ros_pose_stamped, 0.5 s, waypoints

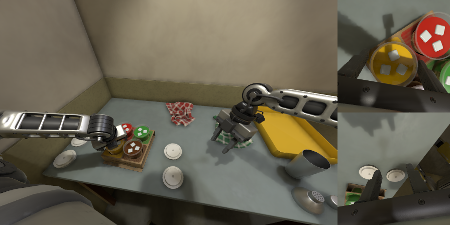R 422 -45 157, -23 20 -95, -66 -75 1, 48. L 302 378 82, 23 34 -91, 83 -56 0, 92. Base. Camera 118 33 531, 69 29 -66, 39 -92 0
right_pose: {position: {x: 0.4222, y: -0.0450, z: 0.1569}, orientation: {x: -0.923, y: 0.352, z: 0.147, w: 0.053}}
right_gripper: {position: 0.0484}
left_pose: {position: {x: 0.3025, y: 0.3784, z: 0.0823}, orientation: {x: -0.864, y: -0.458, z: -0.187, w: 0.098}}
left_gripper: {position: 0.0920}
base: {forward: 0.0000, left: 0.0000, turn_left: 0.000}

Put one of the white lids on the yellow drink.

right_pose: {position: {x: 0.4222, y: -0.0450, z: 0.1570}, orientation: {x: -0.923, y: 0.352, z: 0.147, w: 0.053}}
left_pose: {position: {x: 0.3357, y: 0.3684, z: 0.2214}, orientation: {x: -0.866, y: -0.457, z: -0.181, w: 0.093}}
